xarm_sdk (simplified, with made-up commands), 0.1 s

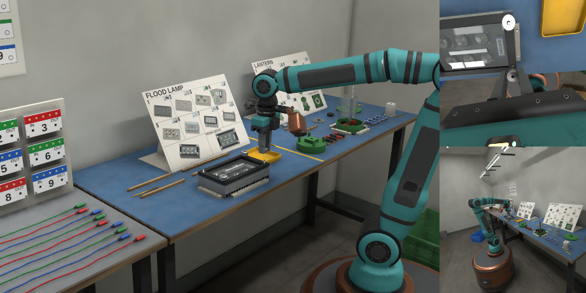R 438 145 110, 0 0 -100, 10 -99 0, 24. Base. Camera -512 1446 730, 62 -70 -36, -75 -66 1
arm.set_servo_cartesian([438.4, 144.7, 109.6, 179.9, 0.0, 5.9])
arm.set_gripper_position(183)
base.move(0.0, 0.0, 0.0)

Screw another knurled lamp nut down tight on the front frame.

arm.set_servo_cartesian([437.2, 144.3, 85.6, 179.9, 0.1, 8.4])
arm.set_gripper_position(0)
base.move(-0.1, 0.1, 0.0)
